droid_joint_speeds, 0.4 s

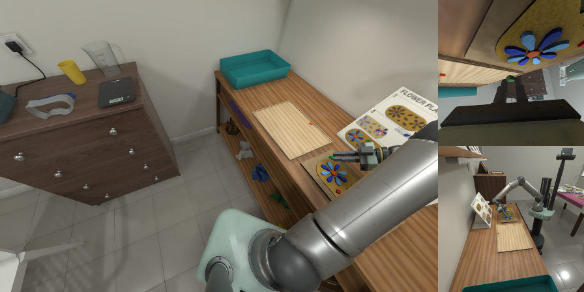R joints 30 47 -13 87 47 92 30, 503 -184 76, 2 81 -59, -100 2 0, 16. Torso joints 421. Base. Camera -1 177 641, 52 21 -82, 38 -93 0

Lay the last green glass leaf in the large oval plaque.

[0.33, 0.17, -0.13, -0.23, -0.30, 0.29, -0.35, 0.89, 0.000, 0.000, 0.000, 0.000]
